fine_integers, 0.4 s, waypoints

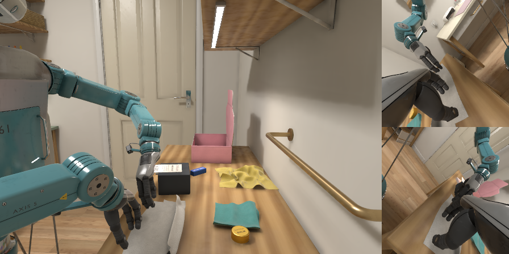R 459 -74 33, 21 4 -98, 0 100 4, 47, tips 15 16 124, 21 77 125, 4 78 125. L 472 90 33, 21 -4 -98, -1 100 -4, 47, tips 15 -16 125, 21 -78 126, 4 -78 125. Base. Camera 637 -543 378, -7 98 -19, 100 7 0
45861,-7445,3309,12,29333,640,4689,1513,1563,12399,2137,7731,12503,395,7773,12516,47155,9042,3310,-189,29298,-597,4693,1489,-1606,12480,2104,-7788,12557,410,-7810,12541,0,0,0

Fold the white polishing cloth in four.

45869,-7382,1704,15,29323,644,4663,1529,1634,12390,2134,7737,12500,402,7729,12508,47072,9039,1638,-180,29294,-607,4721,1498,-1580,12480,2100,-7822,12551,413,-7817,12537,-6,-1,0
